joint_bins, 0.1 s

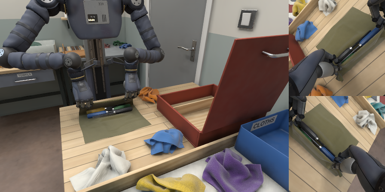R joints 27 41 -58 116 37 -82 51, 378 -137 868, -41 0 -91, 90 18 -40, 0, tips 17 44 125, 22 56 127, 7 51 127, -13 47 121, -28 49 109. L joints 19 23 -48 112 23 -94 45, 377 65 869, -41 0 -91, -90 17 40, 0, tips 21 -50 124, 27 -61 127, 5 -39 121, -13 -46 121, -27 -49 109. Torso joints 809. Base. Camera 1165 -195 1304, -81 37 -46, 41 91 1

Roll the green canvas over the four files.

131 125 128 122 132 127 125 0 128 128 128 128 128 128 128 128 128 128 128 128 128 128 128 131 126 130 122 133 127 125 1 128 128 128 128 128 128 128 128 128 128 128 128 128 128 128 128 128 128 128
